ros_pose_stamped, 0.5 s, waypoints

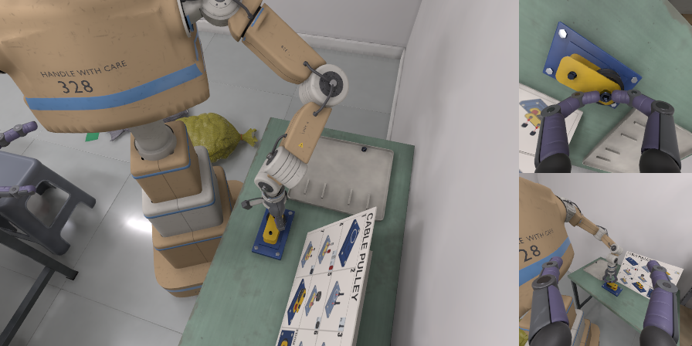R 301 -116 522, -13 99 -7, 99 13 0, 126, tips 0 -74 146, 0 74 147. L 302 315 53, -1 0 -100, -100 -9 1, 13, tips 0 16 129, 0 -14 130. Base. Camera 735 254 993, -54 4 -84, 20 98 -8
right_pose: {position: {x: 0.3011, y: -0.1159, z: 0.5222}, orientation: {x: -0.482, y: -0.550, z: -0.451, w: 0.512}}
right_gripper: {position: 0.1261}
right_thumb: {thumb_x: 0.0000, thumb_y: -0.0744, thumb_z: 0.1461}
right_index: {index_x: 0.0000, index_y: 0.0736, index_z: 0.1467}
left_pose: {position: {x: 0.3017, y: 0.3151, z: 0.0533}, orientation: {x: 0.737, y: -0.676, z: -0.002, w: 0.002}}
left_gripper: {position: 0.0134}
left_thumb: {thumb_x: 0.0000, thumb_y: 0.0157, thumb_z: 0.1294}
left_index: {index_x: 0.0000, index_y: -0.0143, index_z: 0.1304}
base: {forward: 0.0000, left: 0.0000, turn_left: 0.000}

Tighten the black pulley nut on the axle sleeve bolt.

right_pose: {position: {x: 0.3013, y: -0.1161, z: 0.5222}, orientation: {x: -0.482, y: -0.550, z: -0.451, w: 0.512}}
left_pose: {position: {x: 0.3012, y: 0.3151, z: 0.0545}, orientation: {x: 0.545, y: -0.838, z: -0.001, w: 0.000}}
left_gripper: {position: 0.0000}
left_thumb: {thumb_x: 0.0000, thumb_y: 0.0105, thumb_z: 0.1273}
left_index: {index_x: 0.0000, index_y: -0.0068, index_z: 0.1265}
base: {forward: 0.0009, left: 0.0002, turn_left: 0.000}
